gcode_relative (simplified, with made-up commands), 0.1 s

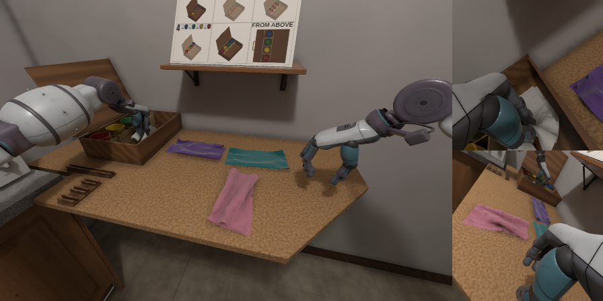R 681 -183 1007, 0 0 -100, 46 89 0, 40, tips 21 28 153, 30 88 155, 6 88 154. L 923 512 963, 4 1 -100, -100 7 -4, 0, tips 20 -44 154, 30 -61 154, 6 -59 154. Base. Head 10 32. Camera 248 15 1326, 84 14 -52, 17 -99 0

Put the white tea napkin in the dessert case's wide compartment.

T2 G91 G1 X-2.7 Y-0.3 Z-2.5
